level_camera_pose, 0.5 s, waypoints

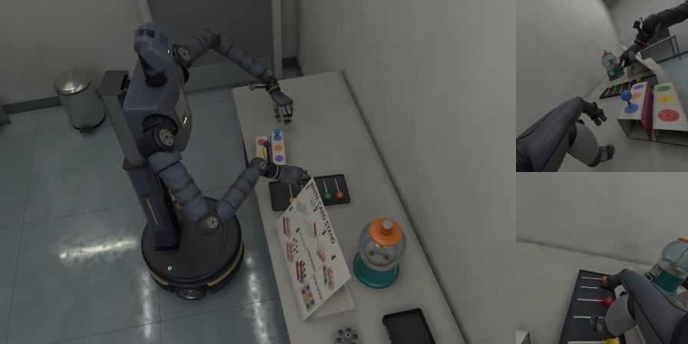R 74 1590 1252, 28 90 33, 95 -22 -21, 40, tips 15 20 124, 24 74 126, 7 74 125, -10 40 66, -21 39 59. L 23 1614 1610, 9 86 -50, -59 45 67, 42, tips 15 -18 124, 23 -76 125, 7 -75 125, -10 -40 66, -21 -39 59. Base. Camera 2453, -4 78 63, 100 6 0
R519897563528590533595478479040t500500500i500500500m500500500r500500500l500500500 L506904653509586450441545567042t500500500i500500500m500500500r500500500l500500500 B500500500

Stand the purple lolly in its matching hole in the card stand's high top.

R524905551521593532584499446039t500501500i500499500l501500499 L508905653510592461445537575042i500499500l500501500
